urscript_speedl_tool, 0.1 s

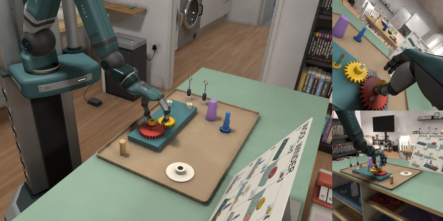R -5 554 864, 25 96 -14, 83 -28 -48, 47, tips 17 12 125, 22 73 125, 4 73 125. Camera 640, 2 52 86, 100 -4 0

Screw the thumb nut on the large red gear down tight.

speedl(in_tool([0.004, 0.041, 0.007, 0.00, 0.00, 0.00]), a=5)
rq_move(170)
set_thumb([-0.003, 0.019, 0.002])
set_index([0.000, 0.000, 0.000])
set_middle([0.000, 0.000, 0.000])
